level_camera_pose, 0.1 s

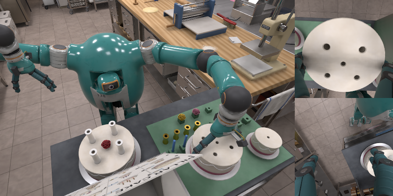R -490 489 557, 0 100 0, 100 0 8, 126, tips 0 -75 146, 12 74 147, -12 74 147. L 233 576 329, 2 100 -1, -92 1 -40, 126, tips 0 92 134, 12 -92 135, -12 -92 135. Base. Camera 786, -2 71 71, 100 2 0
R378622389500600500600500508126t500500500i500500500m500500500 L558644332502600499408501460126t500500500i500500500m500500500 B500500500

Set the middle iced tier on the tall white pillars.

L556639338502600500408501460126t500479510i500519510m500517509
